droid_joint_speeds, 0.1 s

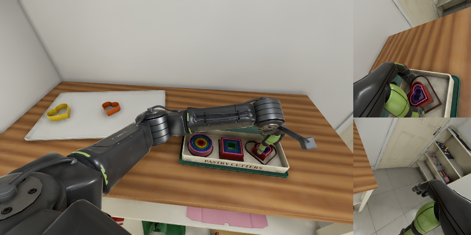R joints 80 104 -48 122 -98 91 -134, 330 -484 270, 1 0 -100, 87 -49 1, 96, tips 15 -12 123, 21 106 124, 4 106 125, -13 107 122, -28 104 102. L joints 65 9 -67 85 39 -77 42, 546 -64 55, 0 0 -100, -91 42 0, 64, tips 15 -8 124, 24 -86 125, 6 -86 126, -10 -40 64, -21 -39 59. Torso joints 350. Base. Head 30 44. Camera 93 38 522, 62 36 -69, 50 -87 0

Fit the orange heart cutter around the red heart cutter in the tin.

[0.00, -0.01, 0.00, 0.00, 0.00, 0.01, 0.00, 0.00, 0.000, 0.000, 0.000, 0.000, 0.000, 0.000, 0.000, 0.000, 0.000, 0.000, 0.000, 0.000, 0.000, 0.000, 0.000, 0.20, 0.04, 0.03, 0.09, 0.19, -0.15, 0.03, 0.19, 0.000, 0.041, 0.000, 0.000, -0.034, 0.000, 0.000, -0.034, 0.000, 0.000, 0.000, 0.000, 0.000, 0.000, 0.000, -0.001, 0.000, 0.000, 0.00, 0.00, 0.00]
